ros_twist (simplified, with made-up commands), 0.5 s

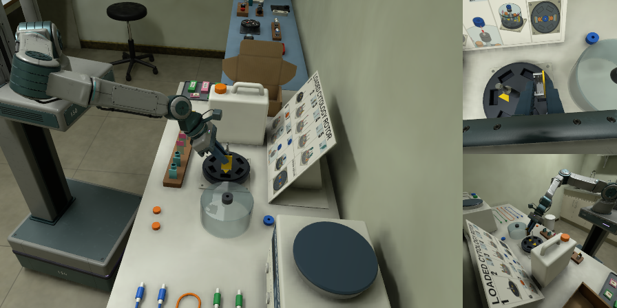R 708 -100 117, 63 13 -77, 19 -98 0, 15. Base. Camera 902 -927 857, -16 75 -65, 97 25 6

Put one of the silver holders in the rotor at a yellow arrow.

twist: {linear: {x: 0.002, y: -0.001, z: -0.030}, angular: {x: 0.00, y: 0.00, z: 0.00}}
gripper: {position: 0.012}
cmd_vel: {linear: {x: 0.000, y: 0.000}, angular: {z: 0.000}}
